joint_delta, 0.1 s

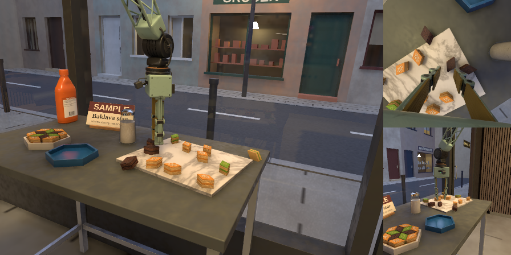R joints 5 40 102 0 38 -137, 806 -74 88, 0 0 -100, 74 67 0, 46. Torso joints 223. Base. Camera -41 -590 420, 88 39 -28, 42 -91 5

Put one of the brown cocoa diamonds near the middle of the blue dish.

R491500502499503425500 B500500500
